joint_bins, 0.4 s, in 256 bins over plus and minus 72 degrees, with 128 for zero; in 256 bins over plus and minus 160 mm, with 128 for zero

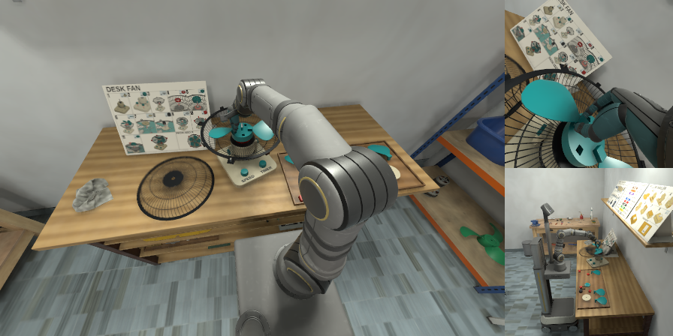R joints -39 4 -26 99 8 38 -5, 514 139 207, 3 6 -100, 97 26 5, 4, tips 16 27 104, 16 49 106, 5 38 53. Torso joints 493. Base. Head -9 53. Camera 13 148 607, 60 -9 -79, -15 -99 0

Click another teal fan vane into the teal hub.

128 129 128 126 127 130 129 0 128 128 128 128 128 128 128 128 128 128 128 128 128 128 128
